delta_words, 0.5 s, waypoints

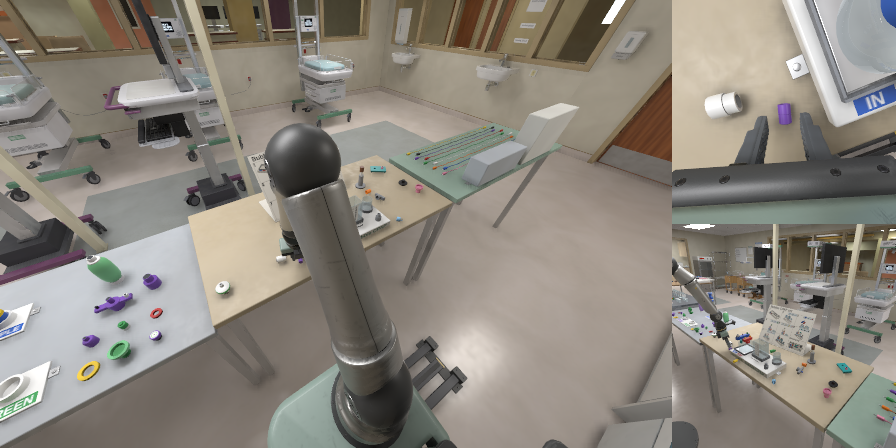R -135 664 516, -6 97 25, 97 0 24, 34. Base. Camera 706, 0 69 72, 100 0 0

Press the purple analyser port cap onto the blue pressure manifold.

R down 25 away 4 tipaway 0 B500499500
